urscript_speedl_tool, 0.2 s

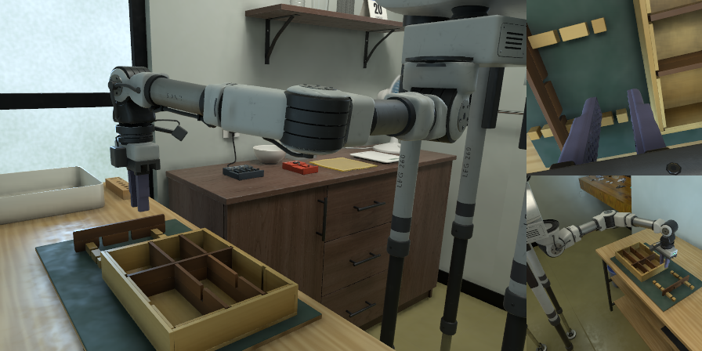R -236 242 760, 1 100 0, 60 -1 -80, 26. Base. Camera 1166, 0 23 97, 100 -2 0

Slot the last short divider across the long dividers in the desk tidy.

speedl(in_tool([-0.036, -0.249, 0.015, 0.00, 0.00, 0.00]), a=5)
rq_move(194)
set_base([0.000, 0.000, 0.00])
